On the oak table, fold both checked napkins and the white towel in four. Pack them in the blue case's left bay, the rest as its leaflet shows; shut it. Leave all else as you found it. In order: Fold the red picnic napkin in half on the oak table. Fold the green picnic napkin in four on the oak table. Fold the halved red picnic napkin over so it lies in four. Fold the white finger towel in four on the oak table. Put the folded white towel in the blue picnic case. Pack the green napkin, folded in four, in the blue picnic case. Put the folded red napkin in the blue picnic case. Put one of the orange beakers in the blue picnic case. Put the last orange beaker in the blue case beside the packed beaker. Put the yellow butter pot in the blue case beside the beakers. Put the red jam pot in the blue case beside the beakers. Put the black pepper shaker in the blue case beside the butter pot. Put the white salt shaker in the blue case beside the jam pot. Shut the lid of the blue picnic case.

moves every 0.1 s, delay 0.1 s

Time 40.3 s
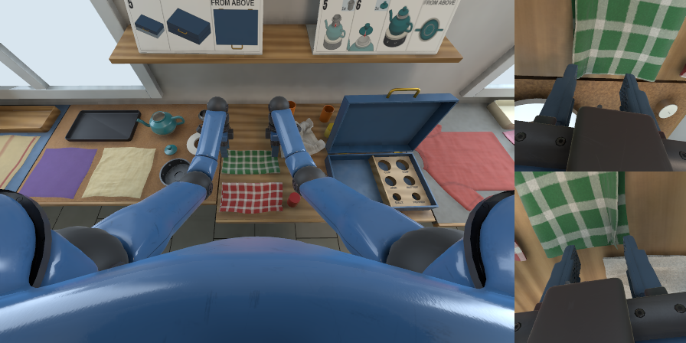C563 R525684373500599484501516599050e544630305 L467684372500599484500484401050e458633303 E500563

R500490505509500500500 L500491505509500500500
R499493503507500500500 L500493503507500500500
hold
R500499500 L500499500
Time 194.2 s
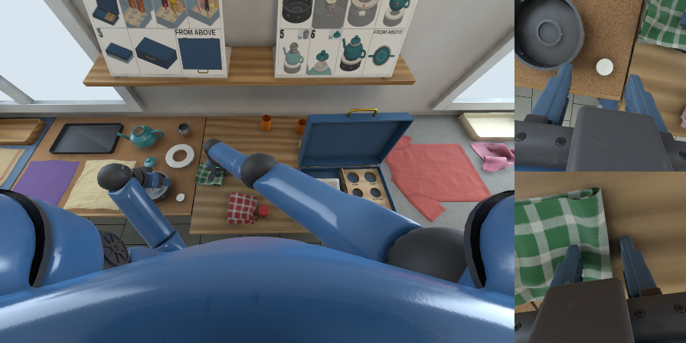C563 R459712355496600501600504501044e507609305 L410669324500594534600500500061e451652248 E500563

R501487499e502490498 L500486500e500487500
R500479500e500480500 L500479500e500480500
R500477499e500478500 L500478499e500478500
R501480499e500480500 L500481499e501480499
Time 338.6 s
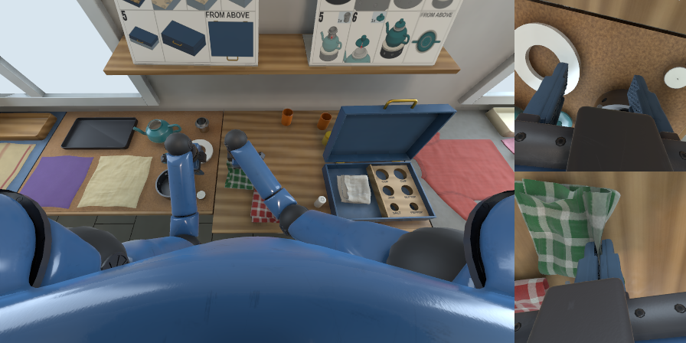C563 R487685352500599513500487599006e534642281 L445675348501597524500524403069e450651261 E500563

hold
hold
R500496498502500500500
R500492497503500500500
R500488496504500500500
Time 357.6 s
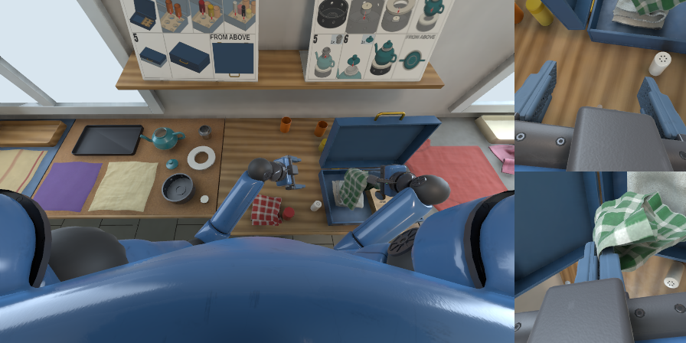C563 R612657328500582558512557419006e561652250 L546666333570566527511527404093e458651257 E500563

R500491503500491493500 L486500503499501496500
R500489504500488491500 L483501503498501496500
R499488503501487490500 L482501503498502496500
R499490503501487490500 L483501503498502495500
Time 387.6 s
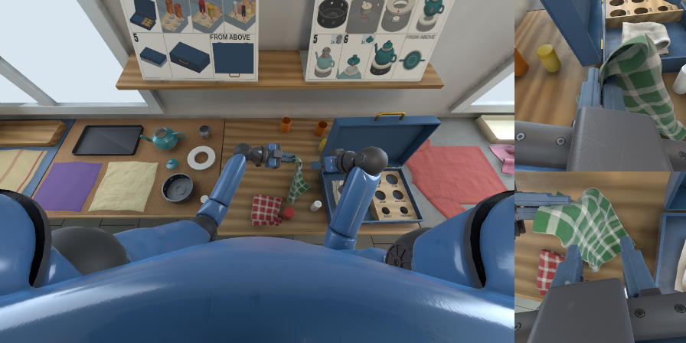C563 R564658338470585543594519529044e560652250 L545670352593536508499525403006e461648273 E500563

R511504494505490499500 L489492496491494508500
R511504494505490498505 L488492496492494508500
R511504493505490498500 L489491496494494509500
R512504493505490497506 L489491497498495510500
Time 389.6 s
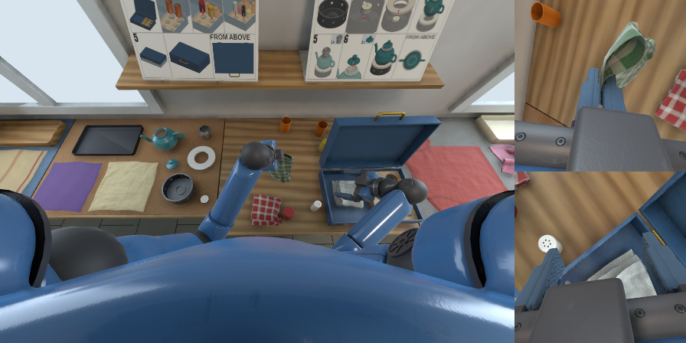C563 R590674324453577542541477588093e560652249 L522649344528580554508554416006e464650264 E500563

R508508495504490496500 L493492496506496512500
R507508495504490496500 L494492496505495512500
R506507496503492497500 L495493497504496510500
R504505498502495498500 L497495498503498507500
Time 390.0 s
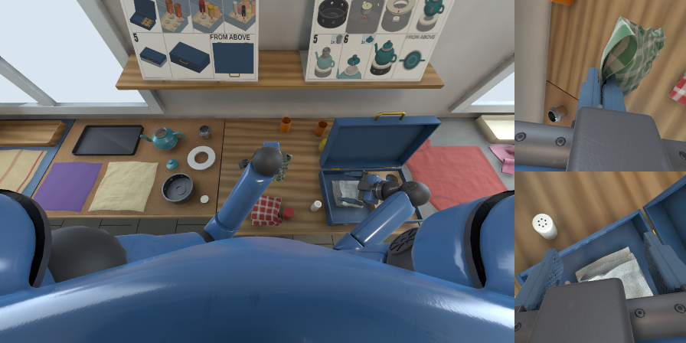C563 R593677322451577540528470591093e561652250 L520646343512579560503561420006e467649264 E500563

R502502499 L498498499
R500501500501499499500
L499500500500499500500
hold
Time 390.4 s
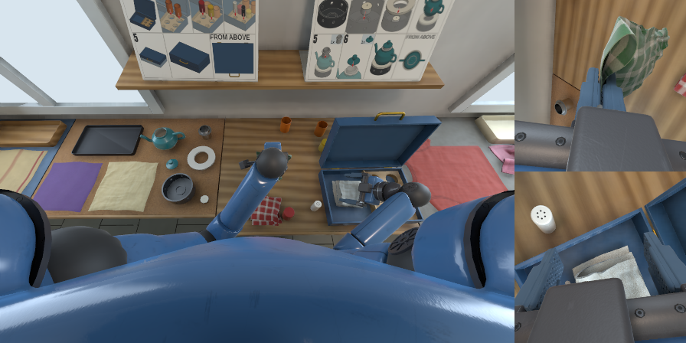C563 R593678322451577541526469591093e562652250 L520646343510579561503561421006e468649264 E500563

hold
hold
hold
hold
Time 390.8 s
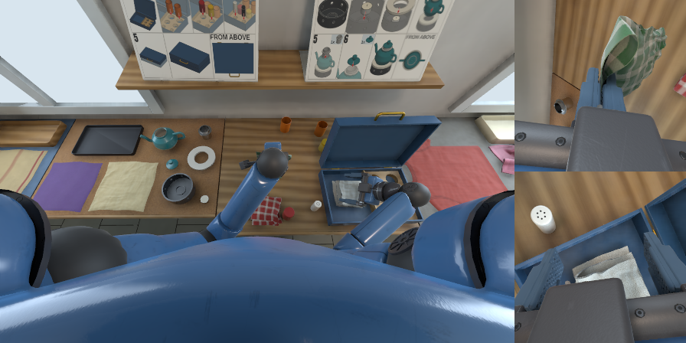C563 R593678322451577541526469591093e561652250 L520646343510579561503561421006e468649264 E500563

R500499499
hold
hold
R500498500 L500498499
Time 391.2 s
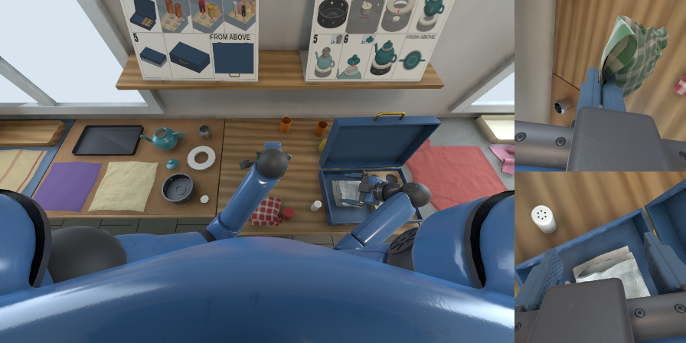C563 R593677322452578540526469591093e562652250 L520646343510579561503561421006e468649264 E500563

R500492500e500492500 L500491499e500492500
R500484500e500483500 L500484500e499483499
R500480500e500479500 L500480500e499479499
R500483500e500482500 L500483500e499482499
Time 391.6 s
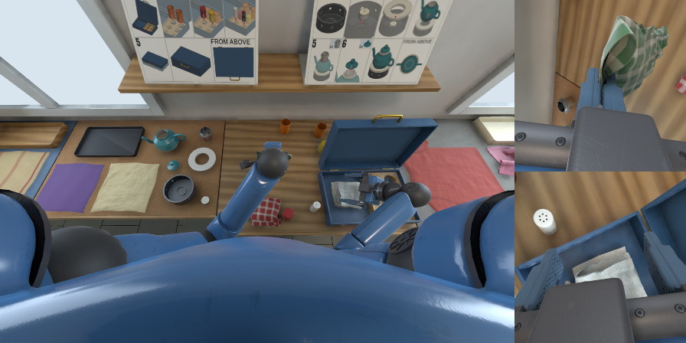C563 R593677322451578541526469591093e562652250 L520646343510578561503561421006e468649264 E500563

R500489500e500489500 L500489500e499489499
hold
hold
hold
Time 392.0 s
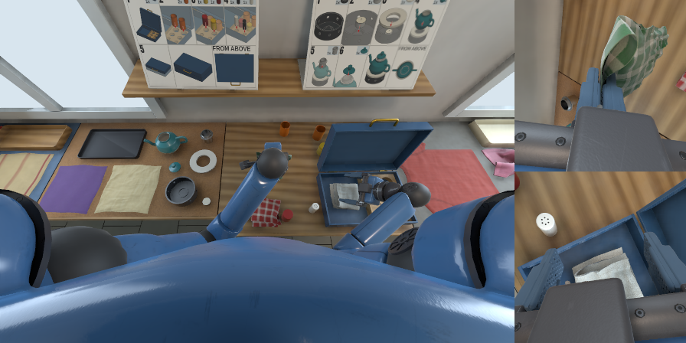C563 R593678322452578540526469591093e562652250 L520646343510579561503561421006e468649264 E500563

hold
hold
B500499500
B500494500
B500486500
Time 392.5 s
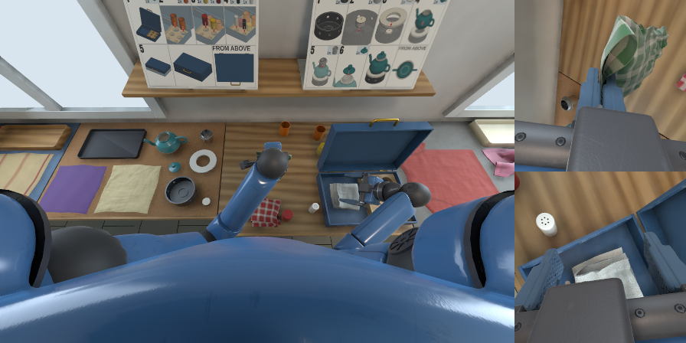C563 R594677322452578541526469591093e562652250 L520646343510578561504561421006e469649264 E500563

B500478500
B500471500
B500465500
B499459500
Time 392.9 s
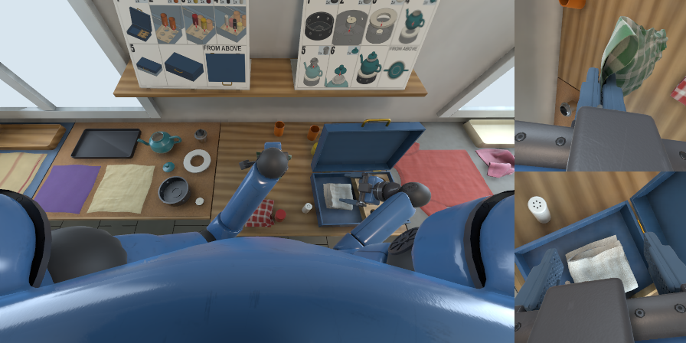C563 R594677322452578541526469591093e562652250 L520646343510578561504561421006e468649264 E500563

B499455500
B500452500
B500450500
B500448500
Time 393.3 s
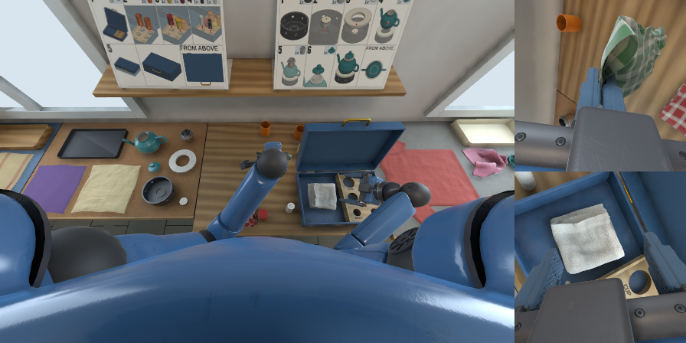C563 R593677322452578541526469591093e562652250 L520646343510578561503561421006e468649264 E500563

B499447500
B500448500
B500449500
B500451500
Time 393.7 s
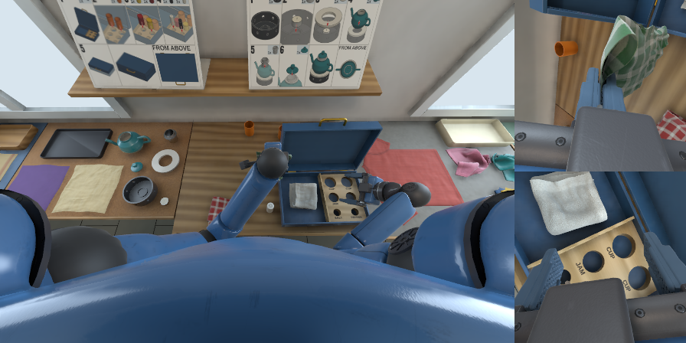C563 R593678322451577541526469591093e561652250 L519646343510578561503561421006e468649264 E500563

B499455500
B499459500
B500465500
B500471500
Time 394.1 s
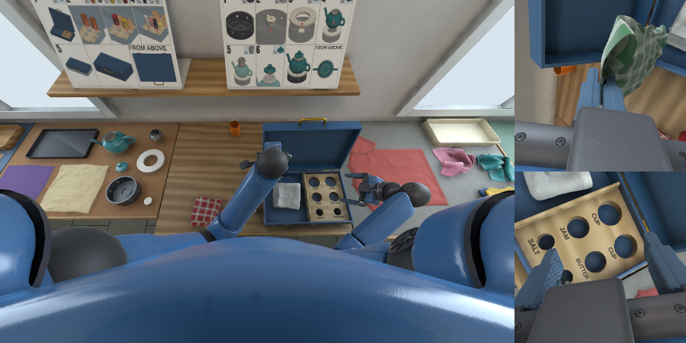C563 R593678322451577541526469591093e561652250 L519646343510578561503561421006e467649264 E500563

B500477500
L497500500 B500484500
B500491500
hold
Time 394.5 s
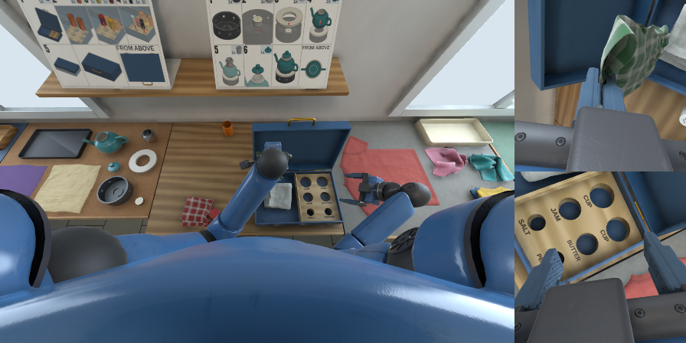C563 R593678322451577540526469591093e561652250 L519646343510579561503561421006e467649264 E500563

hold
hold
hold
hold
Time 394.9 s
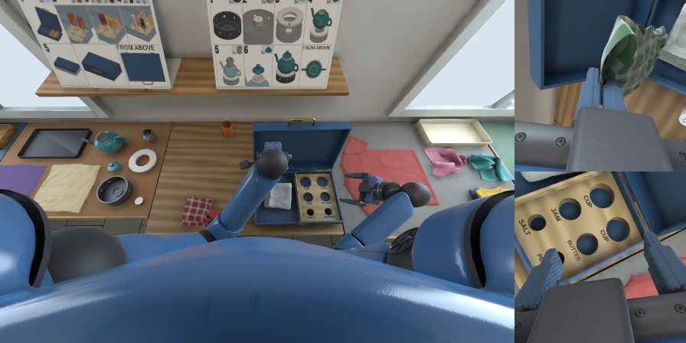C563 R594677322452578541526469591093e562652250 L520646343510579561504561421006e469649264 E500563

hold
hold
hold
hold
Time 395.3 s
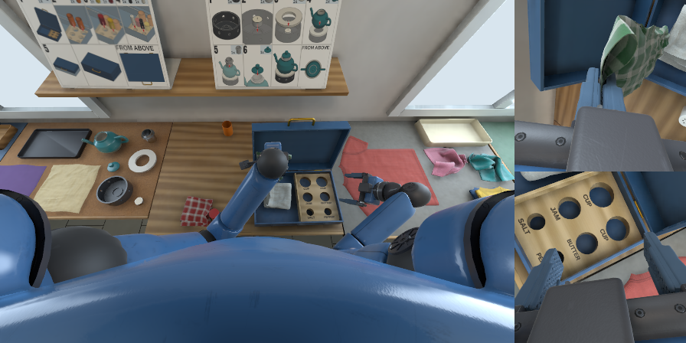C563 R593678322451577541526469591093e561652250 L520646343510579561503561421006e468649264 E500563

hold
hold
hold
hold
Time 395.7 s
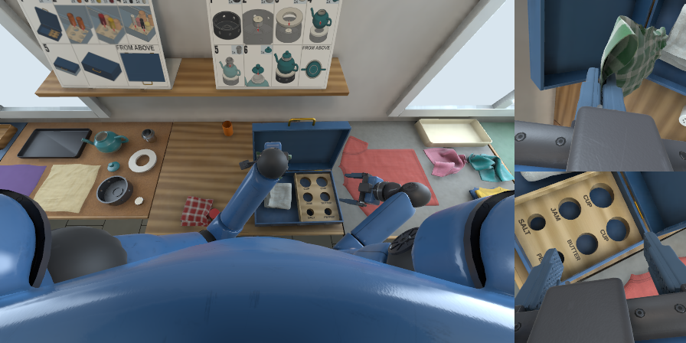C563 R593677322452578541526469591093e562652250 L520646343510579561503561421006e468649264 E500563

hold
hold
hold
hold
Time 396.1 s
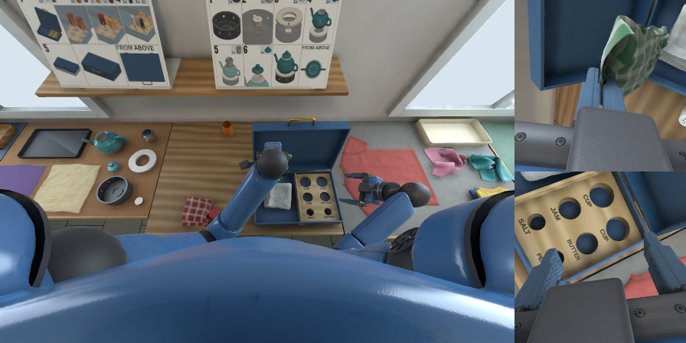C563 R593677322452578541526469591093e562652250 L520646343510579561503561421006e468649264 E500563

hold
hold
L503501499499500501500
L507502499
L511504498498499502500
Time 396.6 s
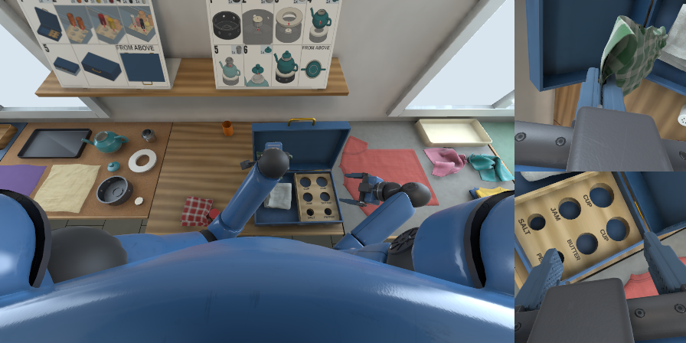C563 R593677322452578541526469591093e562652250 L521647342509579560503560420006e469649264 E500563

L513505498497499503500
L513507497497499503500
L511508497497499503500
L510508497497500503500
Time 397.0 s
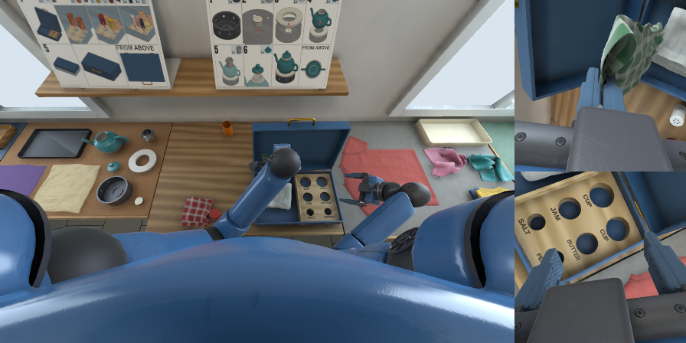C563 R593678322452578541526469591093e562652250 L526650341504582557502557418006e473647266 E500563

L508508497497500503500
L506508497497499503500
L504509497497499502500
L502511497497500501500
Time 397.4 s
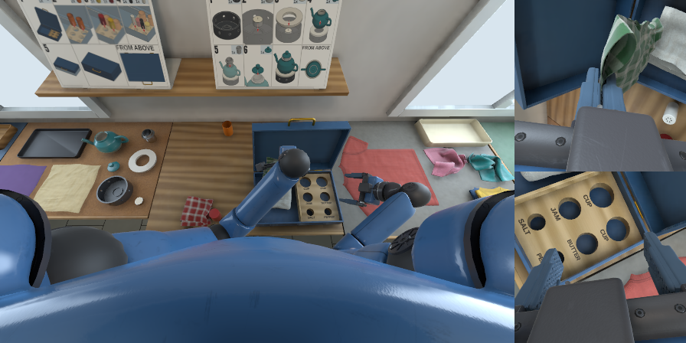C563 R593677322452578541526469591093e562652250 L529654340500585552500552415006e476646267 E500563

L501512496496500500500
L501512496495500500500
L500513497496500500500
L500512496496500500500
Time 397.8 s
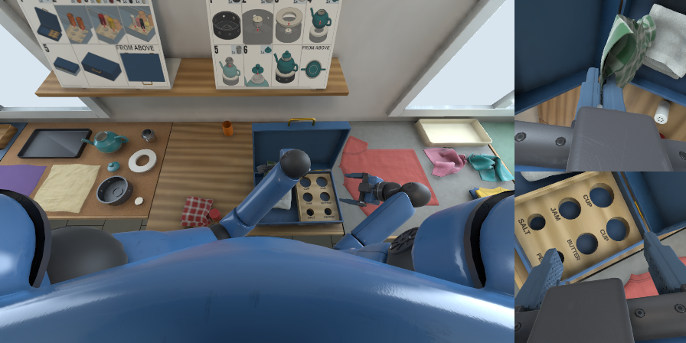C563 R593677322452578541526469591093e562652250 L530659339500588548500548412006e475647267 E500563

L500512495496500500500
L500511495496500500500
L500511494495500500500
L500511493495500500500
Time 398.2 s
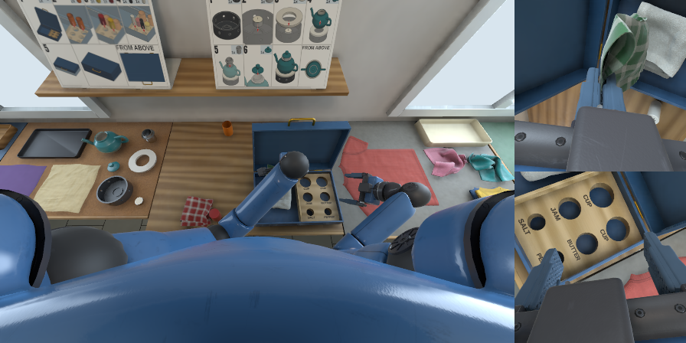C563 R593677322452578541526469591093e562652250 L530664336500591542500542409006e475647267 E500563

L500511493496500500500
L500510492496500500500
L500509491496500500500
L500509491496500500500
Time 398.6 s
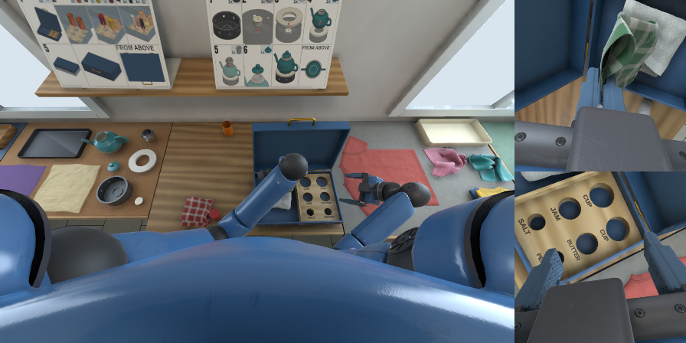C563 R593677322452578540526469591093e562652250 L530669333500593536500536407006e474647266 E500563

L499509490496500500500
L499507491496500500500
L500505494
L500503497499500500500
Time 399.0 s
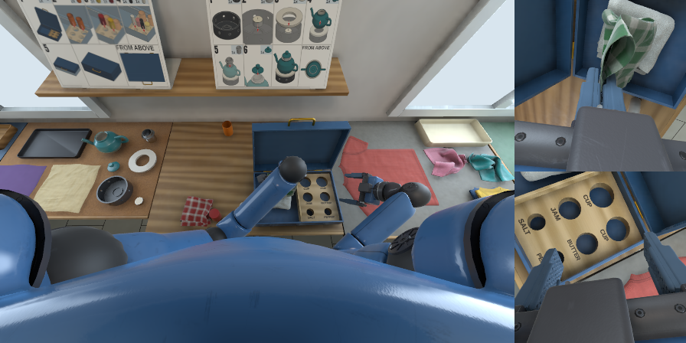C563 R593677322452578541526469591093e562652250 L530673329500595531500531405006e473648265 E500563

L500501499
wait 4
L500499500
hold
hold
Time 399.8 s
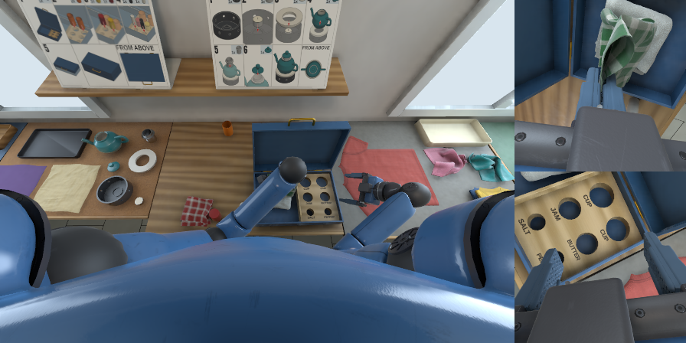C563 R593677322452578541526469591093e562652250 L530672329500595531500531405006e473648265 E500563

hold
L499501498499500500500
L499503495498500500500
L499506493497500500500
L499508491497500500500
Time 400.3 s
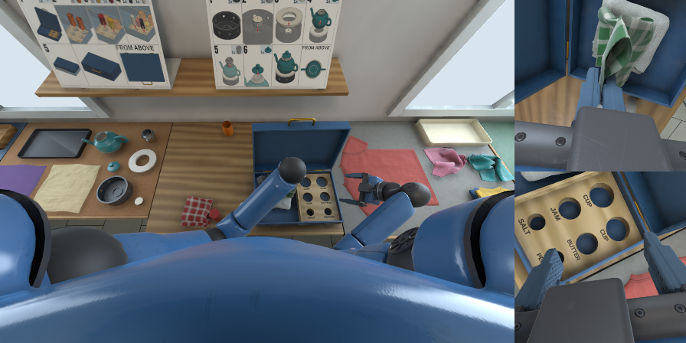C563 R593677322452578541526469591093e562652250 L529674327500596528500528404006e472648265 E500563

L499508491497500500500
L499508491496500500500
L500509490496500500500
L500509491496500500500
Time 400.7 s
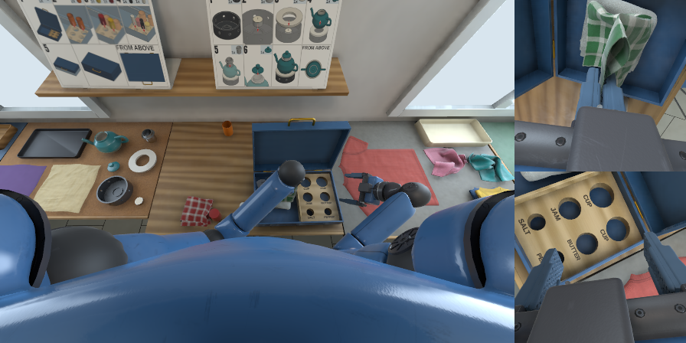C563 R593677322452578541526469591093e562652250 L529678324500597523500523403006e471649263 E500563

L500508491496501500500
L499508491496500500500
L499508491496500500500
L500509491497500500500
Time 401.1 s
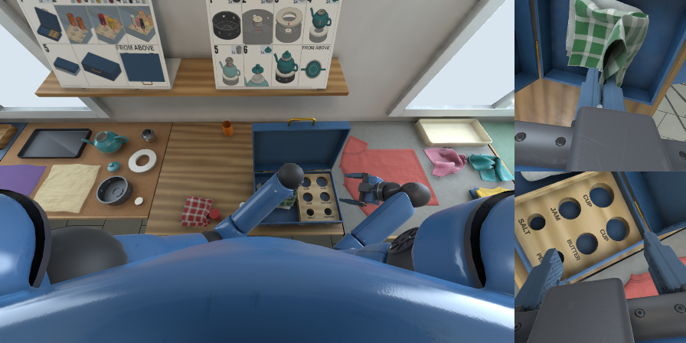C563 R593677322452578541526469591093e562652250 L529681320500598518500518402006e470649262 E500563

L500509491497500500500
L500509491496500500500
L500508491496500500500
L500508491497500500500
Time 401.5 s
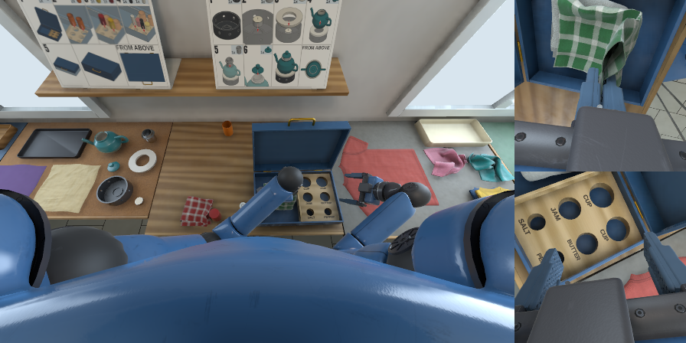C563 R593677322452578541526469591093e562652250 L529686315500599512500512401006e469649261 E500563

L500509492497500500500
L500509492496500499500
L500507493497500499500
L500505495498500500500
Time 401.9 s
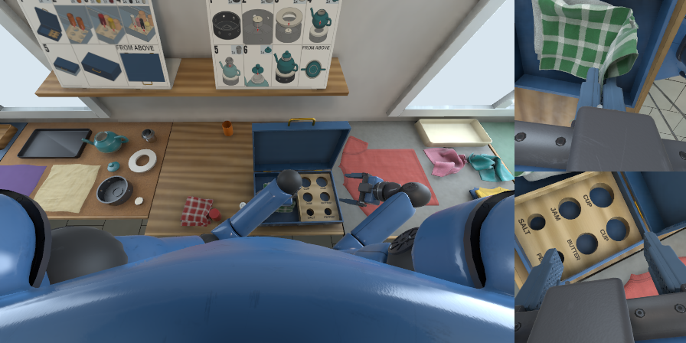C563 R593677322452578541526469591093e562652250 L529689312500600508500508400006e468650260 E500563

hold
hold
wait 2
L499501503499500500500
L500502505498500500500
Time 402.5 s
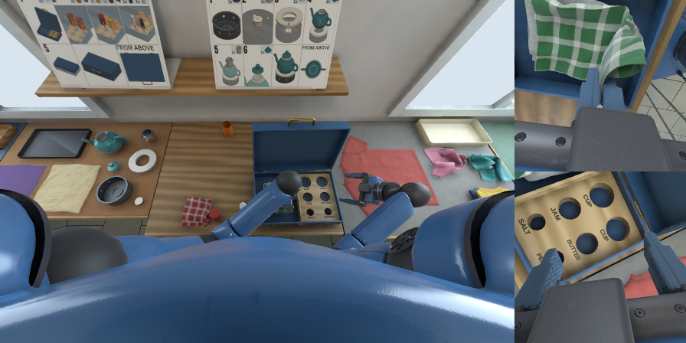C563 R593677322452578541526469591093e562652250 L529690312500600506500506400006e468650261 E500563

L500503508497500500500
L500504511497500500500
L500505511496500500500
L500506510496500500500
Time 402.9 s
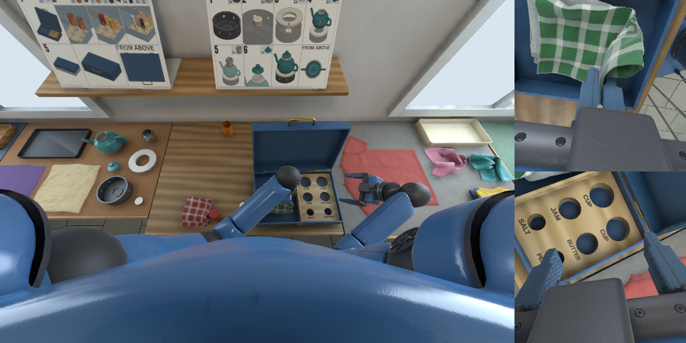C563 R593677322452578541526469591093e562652250 L529692316500600502500502400006e470649264 E500563

L500506510495500500500
L500507509495500500500
L500508510495500500500
L500509509495500500500
